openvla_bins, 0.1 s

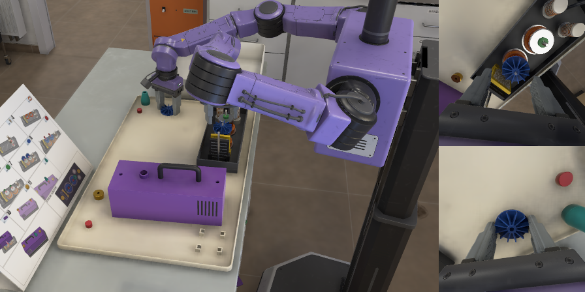R -170 -128 1556, -2 79 62, -85 -34 40, 55. L 5 -88 1329, -3 79 61, 91 -23 34, 67. Base. Camera 1742, 2 -79 -62

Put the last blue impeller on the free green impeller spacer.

128 128 128 128 128 128 139 116 134 118 128 131 131 183 128 128 128
